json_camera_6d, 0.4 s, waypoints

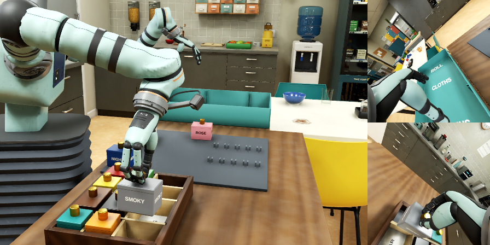R -76 95 670, -2 96 29, -45 25 -86, 10, tips 11 26 106, 20 48 106, 3 49 105. L 13 -249 1534, -2 96 29, -99 2 -12, 81, tips 13 10 103, 18 -89 104, 3 -90 105. Base. Camera 438, 1 -96 -28
{"right": {"position": [-0.076, 0.095, 0.670], "rotation": [0.892, 0.146, -0.428, -0.452, 0.253, -0.855], "gripper": 0.010, "thumb": [0.011, 0.026, 0.106], "index": [0.020, 0.048, 0.106], "middle": [0.003, 0.049, 0.105]}, "left": {"position": [0.013, -0.249, 1.534], "rotation": [0.124, 0.285, -0.950, -0.992, 0.020, -0.124], "gripper": 0.081, "thumb": [0.013, 0.010, 0.103], "index": [0.018, -0.089, 0.104], "middle": [0.003, -0.090, 0.105]}, "base": [0.000, 0.000, 0.000]}

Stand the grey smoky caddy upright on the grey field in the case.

{"right": {"position": [-0.078, 0.115, 0.654], "rotation": [0.893, 0.139, -0.429, -0.450, 0.247, -0.858], "gripper": 0.000, "thumb": [0.012, 0.037, 0.103], "index": [0.019, 0.043, 0.104], "middle": [0.004, 0.044, 0.102]}, "left": {"position": [0.013, -0.249, 1.535], "rotation": [0.125, 0.285, -0.950, -0.992, 0.019, -0.124], "gripper": 0.081, "thumb": [0.013, 0.010, 0.103], "index": [0.018, -0.089, 0.104], "middle": [0.003, -0.090, 0.105]}, "base": [0.000, 0.000, 0.000]}
